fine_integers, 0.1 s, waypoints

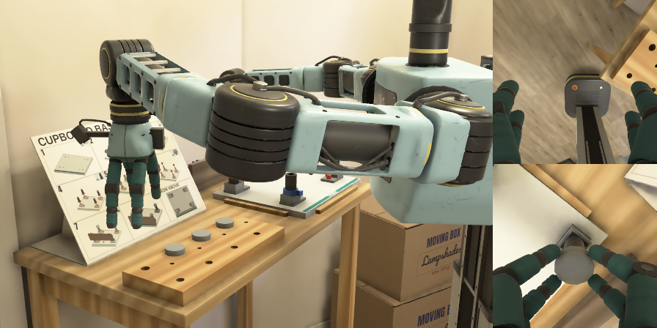R 423 -617 85, 0 0 -100, 99 14 0, 28, tips 20 -23 130, 19 22 131, -19 22 131, -19 -23 130. L 513 122 208, 0 0 -100, 0 -100 0, 112, tips 19 66 131, 19 -66 131, -19 -66 131, -19 66 131. Base. Camera 287 961 512, 6 -96 -27, -100 -6 0
42263,-61740,8496,20546,23732,5,2829,1960,-2255,13026,1857,2195,13075,-1857,2228,13099,-1857,-2313,13036,51345,12191,20764,-31401,2,28,11170,1855,6610,13104,1857,-6612,13102,-1857,-6611,13103,-1857,6614,13101,0,0,0

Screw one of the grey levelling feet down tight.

42248,-61577,9889,20572,23704,10,4058,1861,-2824,13035,1857,2869,13080,-1857,2915,13108,-1857,-2913,13136,51340,12269,20759,-31412,0,12,11170,1855,6611,13104,1857,-6612,13102,-1857,-6611,13102,-1857,6616,13100,-4,-27,0
